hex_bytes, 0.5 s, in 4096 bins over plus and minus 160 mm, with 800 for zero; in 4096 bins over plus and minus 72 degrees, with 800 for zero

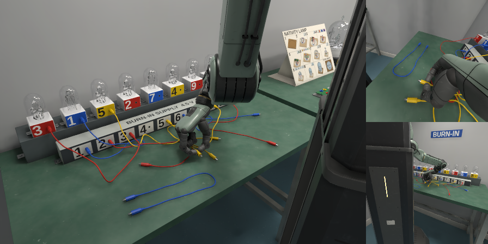R 47 534 692, 16 93 -32, -89 0 -45, 0, tips 23 42 129, 25 65 131, 8 53 76, -13 50 68. Base. Camera 554, 0 51 86, 100 0 0

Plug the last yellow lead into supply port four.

6F08CA66075C80CAFCFFF8118417D180D7D27D580080E7F6800800800800800800
